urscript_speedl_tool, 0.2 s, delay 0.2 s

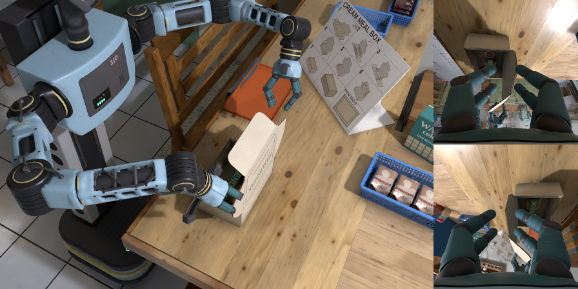R 31 901 595, 44 85 27, -77 21 60, 30, tips 18 -23 131, 19 23 131, -19 23 131, -19 -23 131. L 196 912 942, -15 83 -53, 93 -5 -35, 30, tips 19 23 131, 19 -23 131, -19 -23 131, -19 23 131. Base. Camera 1139, 1 76 65, 100 -1 0

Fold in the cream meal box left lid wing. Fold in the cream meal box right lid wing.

speedl(in_tool([0.000, 0.003, -0.001, -0.02, -0.02, 0.00]), a=5) # right
rq_move(186) # right
set_thumb([0.000, 0.000, 0.000]) # right
set_index([0.000, 0.000, 0.000]) # right
set_middle([0.000, 0.000, 0.000]) # right
set_ring([0.000, 0.000, 0.000]) # right
speedl(in_tool([-0.003, 0.003, 0.001, 0.00, 0.00, 0.00]), a=5) # left
rq_move(187) # left
set_thumb([0.000, 0.000, 0.000]) # left
set_index([0.000, 0.000, 0.000]) # left
set_middle([0.000, 0.000, 0.000]) # left
set_ring([0.000, 0.000, 0.000]) # left
set_base([0.000, 0.000, 0.00])
